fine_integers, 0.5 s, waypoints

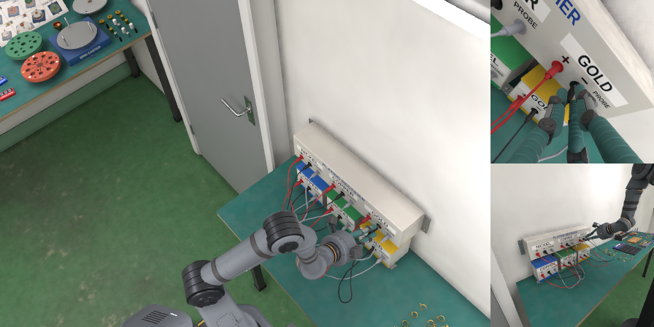R 108 -556 1012, 4 -88 -48, 2 -48 88, 15. Base. Camera -430 100 2564, 53 -27 -80, -60 -79 -14
10759,-55621,101174,20665,434,337,1466,0,0,0

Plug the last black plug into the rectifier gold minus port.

10791,-57281,101368,20461,491,242,0,1,-2,-1
